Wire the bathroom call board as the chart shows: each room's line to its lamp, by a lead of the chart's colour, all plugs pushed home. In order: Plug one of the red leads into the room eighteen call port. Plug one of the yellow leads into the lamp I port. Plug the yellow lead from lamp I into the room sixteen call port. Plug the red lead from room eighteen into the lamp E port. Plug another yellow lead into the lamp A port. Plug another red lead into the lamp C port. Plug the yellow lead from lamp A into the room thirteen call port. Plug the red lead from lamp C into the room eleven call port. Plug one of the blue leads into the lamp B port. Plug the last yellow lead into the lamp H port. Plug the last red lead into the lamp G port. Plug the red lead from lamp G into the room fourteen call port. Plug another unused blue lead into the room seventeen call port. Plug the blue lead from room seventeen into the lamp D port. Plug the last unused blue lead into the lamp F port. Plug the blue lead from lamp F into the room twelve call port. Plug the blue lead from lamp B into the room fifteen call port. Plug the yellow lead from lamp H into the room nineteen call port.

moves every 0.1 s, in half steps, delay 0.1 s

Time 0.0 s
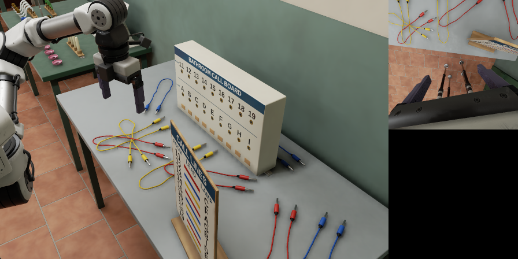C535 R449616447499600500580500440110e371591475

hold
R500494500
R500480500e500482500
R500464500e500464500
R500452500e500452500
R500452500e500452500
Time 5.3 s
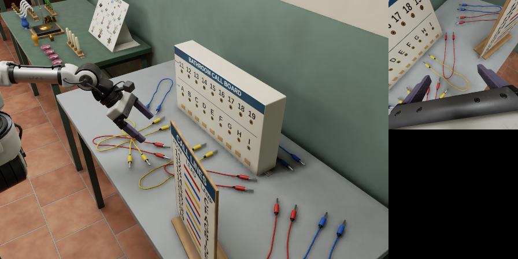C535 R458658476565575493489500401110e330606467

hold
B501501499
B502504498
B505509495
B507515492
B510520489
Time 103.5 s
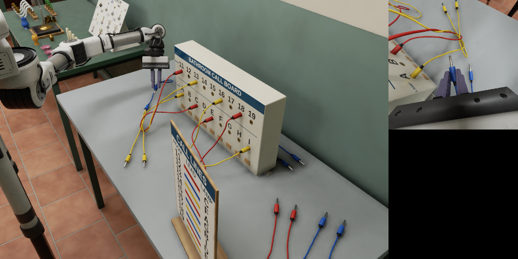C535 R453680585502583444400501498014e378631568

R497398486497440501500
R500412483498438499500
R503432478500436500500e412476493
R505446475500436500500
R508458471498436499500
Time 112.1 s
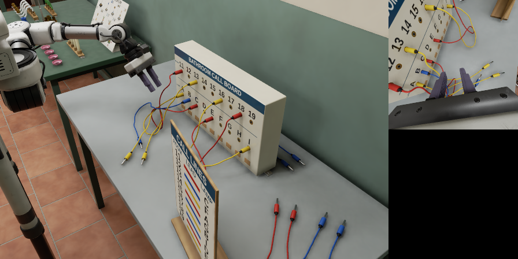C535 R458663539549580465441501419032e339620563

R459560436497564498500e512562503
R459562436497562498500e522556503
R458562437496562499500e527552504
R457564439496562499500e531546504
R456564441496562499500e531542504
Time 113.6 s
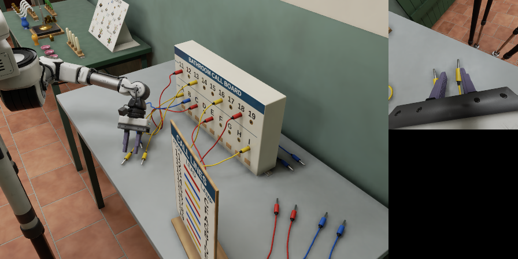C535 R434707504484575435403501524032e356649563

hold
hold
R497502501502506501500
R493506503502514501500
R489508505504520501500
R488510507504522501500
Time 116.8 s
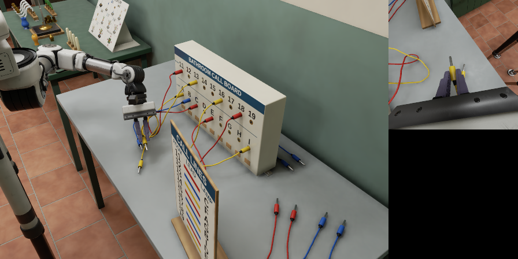C535 R452685495519581444406499467014e359638566

R574462463501436498500
R575458464501434498500
R578458464501434498500
R579460466501434496500
R579464469501434496500
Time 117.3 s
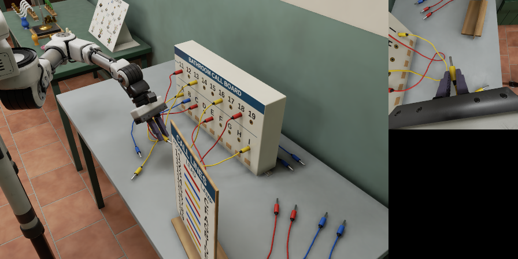C535 R473675485548581466442500419014e380627568

R577472475499434494500
R578482481498434496500
R576498489498434496500
R575510496501434496500
R576526506501434496500e607514447
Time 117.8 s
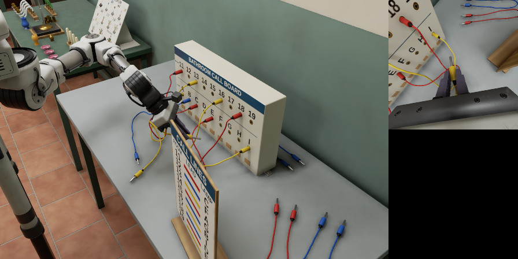C535 R492672481561579497494500400014e409628560

R578540514502434497500e601520441
R580558525502436497500e588532439
R579570530503440495500e576542438
R573568535502450497500e557536449
R563560536502464497500
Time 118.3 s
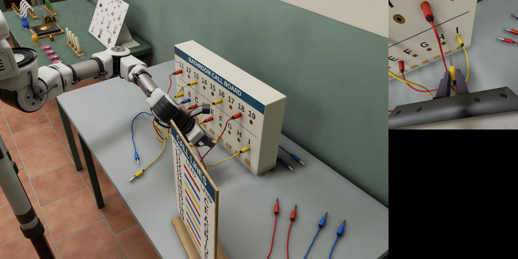C535 R512685487557577529544501410014e430636545

R547546530501480498500
R533534523500492500500
R517520514
R507508507500498500500
hold
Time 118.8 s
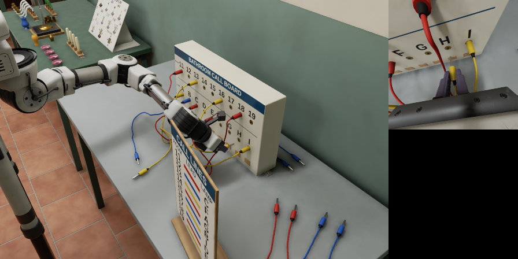C535 R519693491554576535553501415014e432640542

hold
hold
R502494501501500496500
R507488505503500492500
R512490508
R517496511
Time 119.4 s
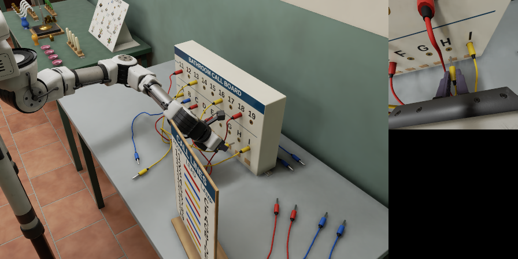C535 R520691492557574536553500415014e432640542

R520498514e504490498
R521498512
R519498511
R518502510
R518500512
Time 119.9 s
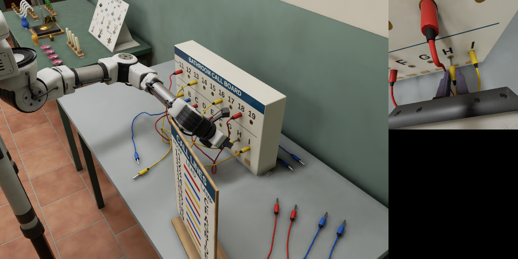C535 R524691495557574536553500415014e433638542

R517500511
R517500511
R520500514
R520500514
R520498514
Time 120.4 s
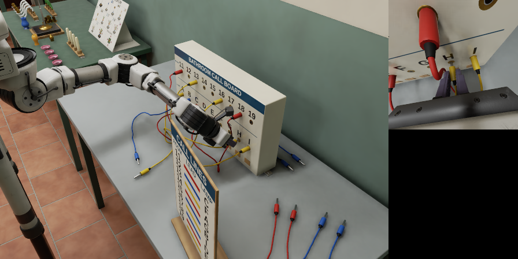C535 R527691496556575536553501415014e433639541

R525498517
R528498519
R530498520501500496500
R528498519
R517496511e498494503
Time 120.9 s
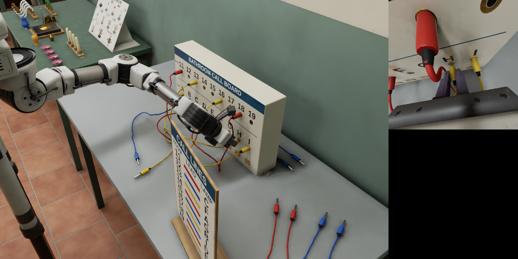C535 R529691497555575536553501415014e434639541

R501496503e498494503
Re498496503
hold
hold
hold
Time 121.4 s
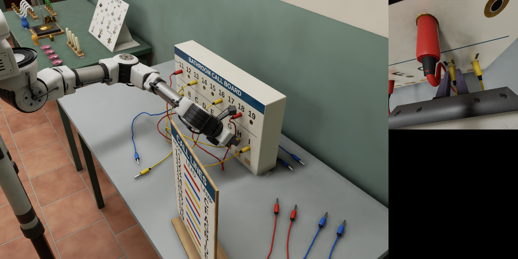C535 R530691498557574536553500415014e434638541

R500500500500500500500
hold
hold
hold
R500500500500500500500
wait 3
R500500500500500500518
hold
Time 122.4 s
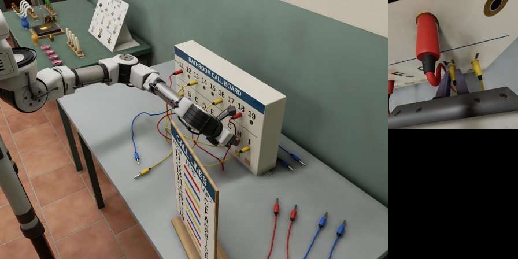C535 R530692498558573536553500415014e434639541

hold
R500500500499500502500
hold
hold
R498496499
R488482492498498503500
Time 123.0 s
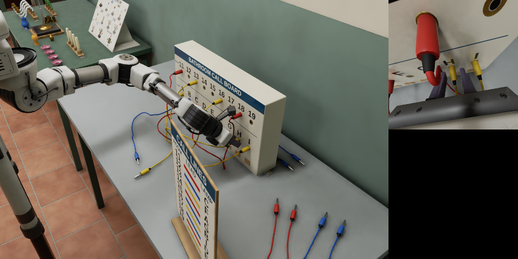C535 R530691498558573536553500415032e434639541

R475464483498496503500
R462438474498492503500e503474502
R451416469498488503500e512460496
R447406464497482505500e517458490
R453408466495480507500e520464485
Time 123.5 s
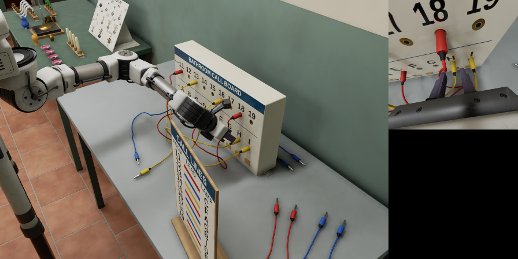C535 R521678493554575539558500419032e435632541

R461414471497480505500e521450483
R469428479498482503500e518430484
R480442486499486502500e513422487
R490458490499490502500e509436487
R496480495e503460492
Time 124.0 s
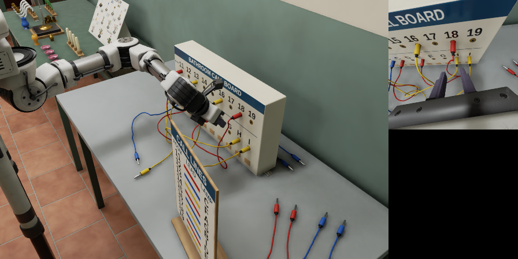C535 R514660487546577544569500428032e439617537

R498494499e499482497
Re500498500
hold
hold
hold
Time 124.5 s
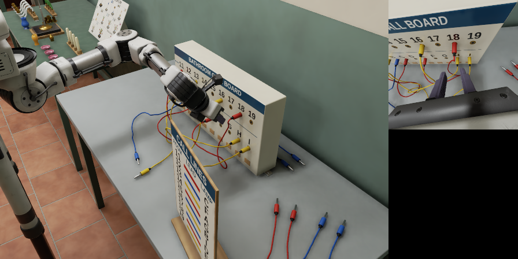C535 R513658487545577545571500429032e439615537

hold
hold
B502496500
B504490500
B507483500
B510477500
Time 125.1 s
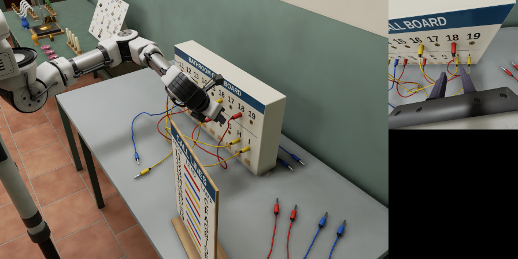C535 R515658486545577545570500429032e442615535

B513471500
B515466500
B517461499
B518458499
B519456500
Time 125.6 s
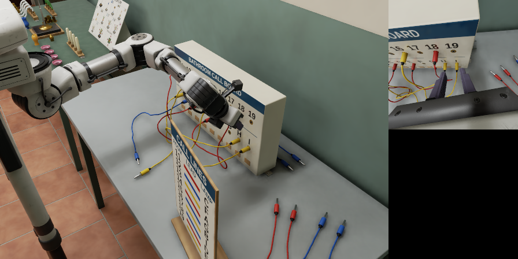C535 R531658476545577544570500429032e459615524

B520456500
B520456500
R500500500 B519458499
B517460500
B516463500
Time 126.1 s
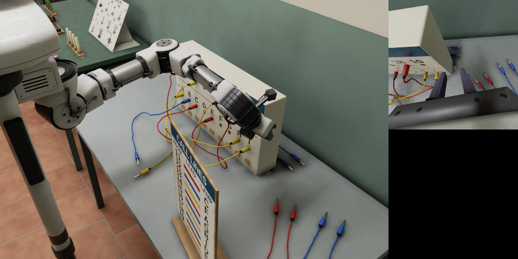C535 R549658464545577545570500429032e475615514

B514467500
B512473499
B509479499
B506486500
B503492500
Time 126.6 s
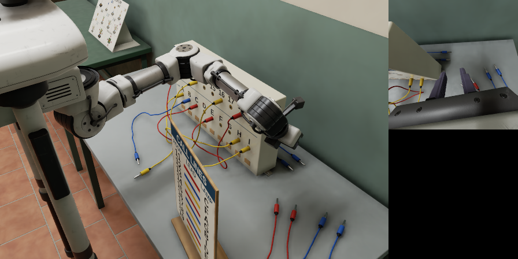C535 R564658454545577544570500429032e491615504

hold
hold
R498502499
R497520493499494502500e506492492
R495544487498486503500e514492483
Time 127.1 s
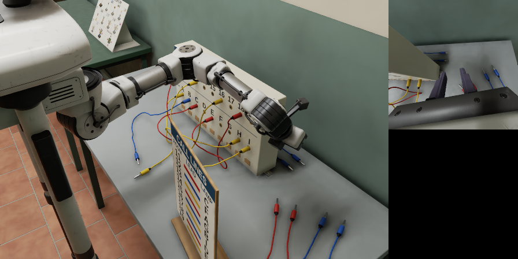C535 R565658453545577544570500429032e492615503

R491570477496478502500e526492465
R487590469495472504500e531510461
R484604463492466504500e538532451
R480606458492462504500e540530440
R478608454492460504500e538544441
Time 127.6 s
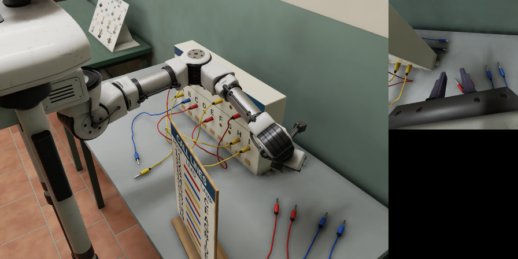C535 R563676447533580549583500444032e498616495

R477602455493460503500e532560442
R481592468493468503500e518562459
R488582482494478501500e510552475
R495562497497488501500
R498546503
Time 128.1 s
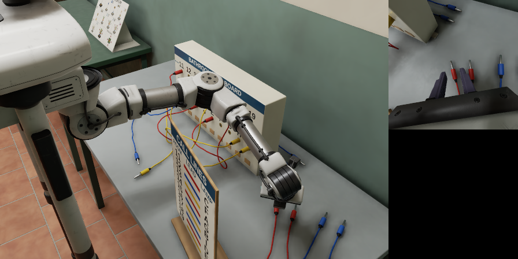C535 R558701438516584552596500471032e504629483

R499522504
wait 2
R500500500
hold
R499504502500498500500
R498512503501494498500
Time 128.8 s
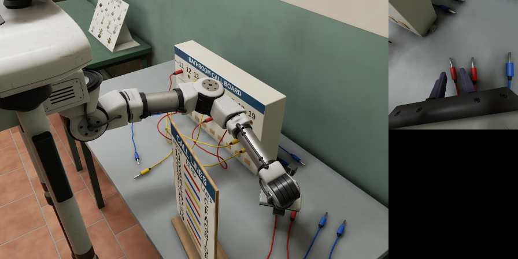C535 R558707439514584552596500473032e504633483

R499520504503494499500
R499524502
R500522500
R500518500
R500512500
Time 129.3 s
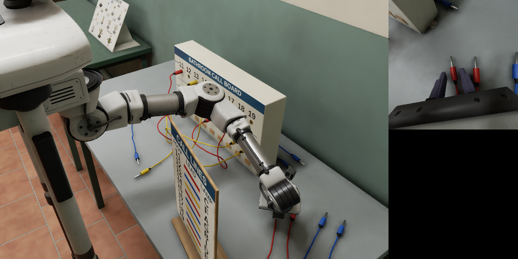C535 R557712440513583554597500476032e504636481

R500508500
R500504500
hold
R500500500500500500468
hold
hold
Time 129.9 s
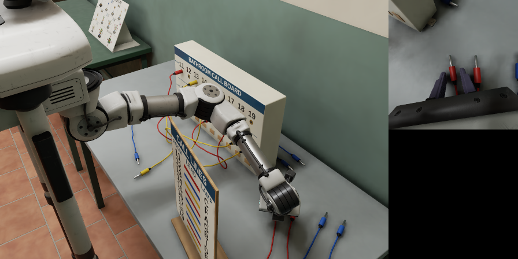C535 R557713440513583554597500476032e504637481

hold
hold
hold
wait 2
R497478501e501484503
R495450504e498466513
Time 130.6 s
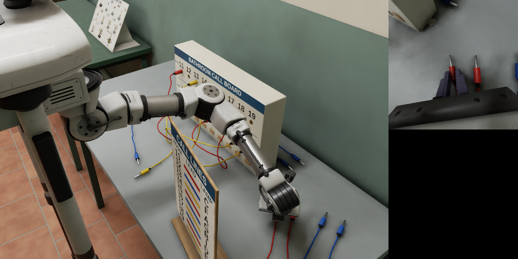C535 R557713440513583554597500476014e504636481

R486420510498504499500e493452529
R476404518498508499500e485428543
R463394530499512502500e476406554
R450394538499514502500e465386556
R441400547498516503500e449388565
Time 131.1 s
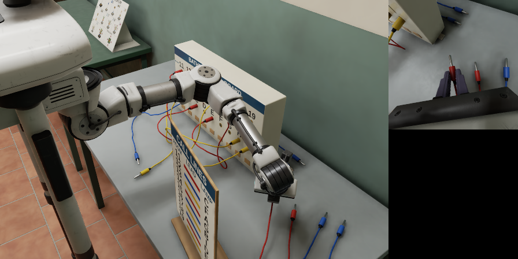C535 R551691444517584552595499470014e500616492

R438404552498518503500e436406570
R437408557498516503500e425424575
R434414559498516503500e415440575
R427420562499516502500e405444573
R421428563499516502500e394452571
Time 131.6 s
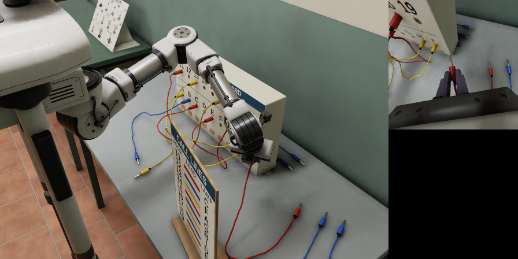C535 R536668457523585547590500456014e480597511

R416436567499514502500e384460568
R415446573498514503500e369476568
R418462585498516503500e350490568
R429478594498520503500e336512563
R448506605498524503500e337546556
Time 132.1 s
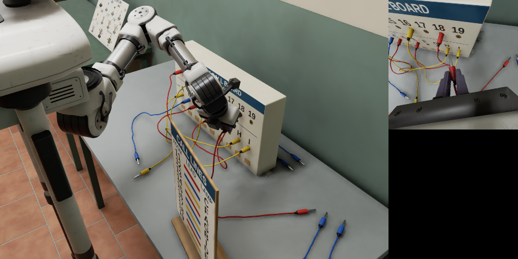C535 R515654476529586541583499444014e445593528

R467536606497526505500e349574545
R483570593499528502500e374580528
R492592572503530499500e398572518
R496608548506532494500e425568507
R503612531507528493500e448570506
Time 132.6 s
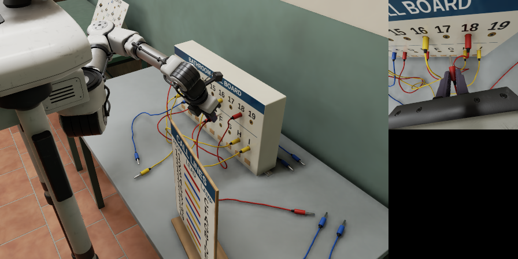C535 R509666496536587534569500427014e419607534

R511604519506522492500e472564503
R520586516504516493500
R523560516503510495500
R524538514501506498500
R515518510
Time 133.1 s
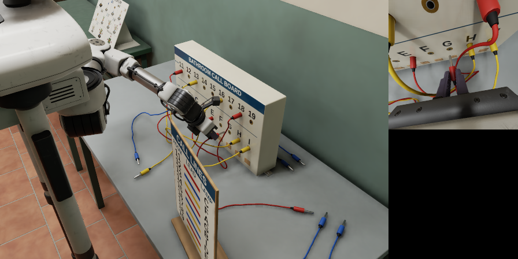C535 R513690503547583530554500416014e413623535

hold
R500500500
hold
hold
R508498503501500498500
R515498506502500497500
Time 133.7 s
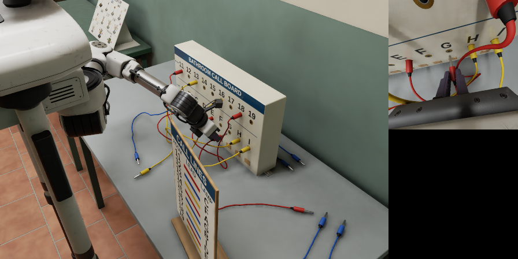C535 R514691504547583530554500416014e413624535

R520498509502500497500
R519498511
R520498513e511492502
R523500513
R519500511
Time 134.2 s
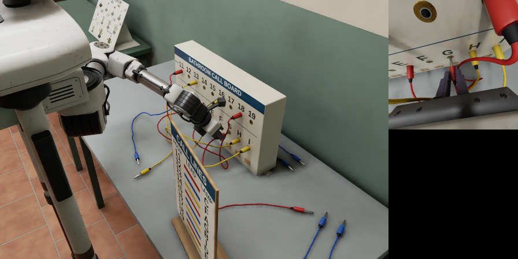C535 R518691506548582531554500416014e416623535

R519500511
R518500510
R519500511
R523500513
R524500514
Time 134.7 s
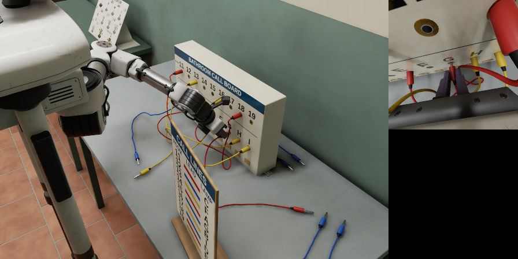C535 R521691508547583531554500416014e418623536

R521500512
R519500511
R521500512
R523500513
R518500510
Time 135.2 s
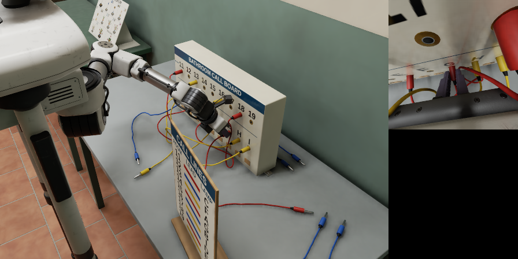C535 R523691509547583531554500416014e419624536

R513500506
R511500505
hold
hold
R502502501500500500500
hold
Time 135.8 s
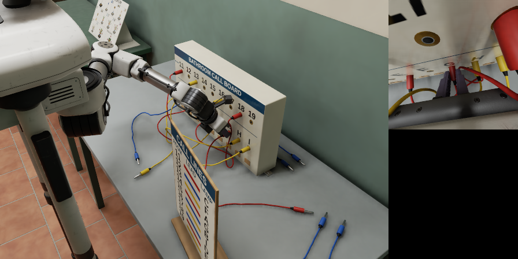C535 R523691509547583531554500416014e419624536

hold
hold
R500500500500500500500
hold
hold
hold
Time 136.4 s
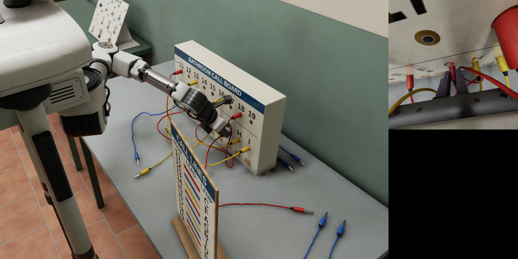C535 R523691509548582531555500416014e418624536

R500500500500500500518
hold
hold
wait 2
R500500500
R500494500
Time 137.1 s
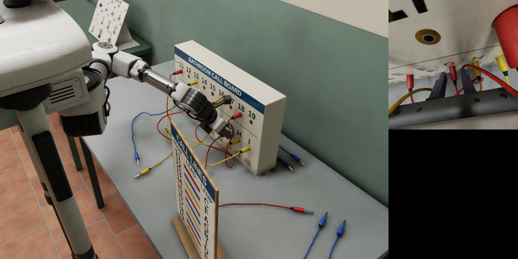C535 R522691509548582531555500416032e418624536

R497476498500504500500
R492450494501506498500
R486414493501508498500e471442497
R484386492501510498500e470424491
R491366489500512500500e468416490
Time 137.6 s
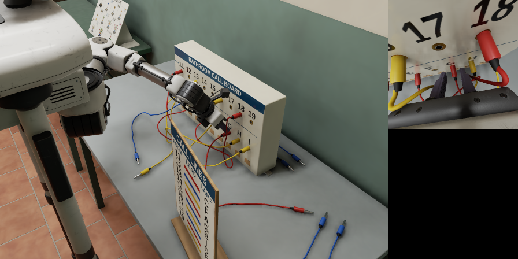C535 R520679508550581530551500414032e415620535

R493372478499514502500e478422485
R508376467500518500500e492430487
R520386453501522498500e512444489
R532414439500522500500e538458494
R537448435500520500500e554470495
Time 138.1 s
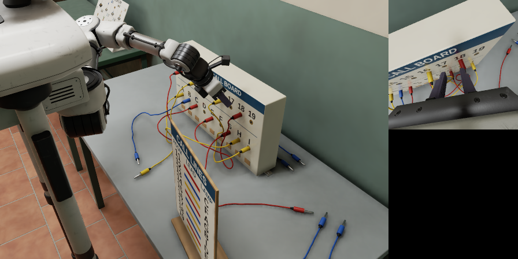C535 R522647498555581522537500407032e413599532

R535478444500514500500
R525492459500510500500
R513500477
hold
hold
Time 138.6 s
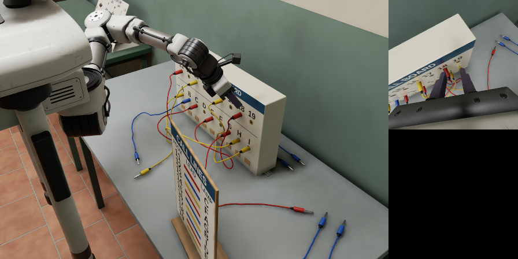C535 R528644489556581517529500404032e422597532

R500500500
B498503500
B492511500
B484521500
B477529500
B475531500
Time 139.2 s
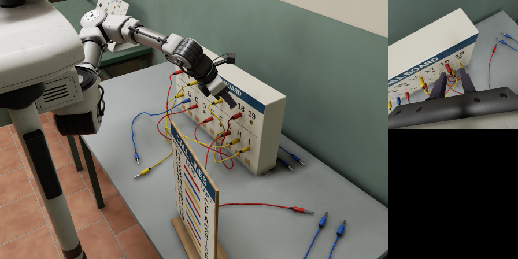C535 R520644492556581517529500404032e414597535

B478527500
B486518500
hold
hold
R503502499500500500500
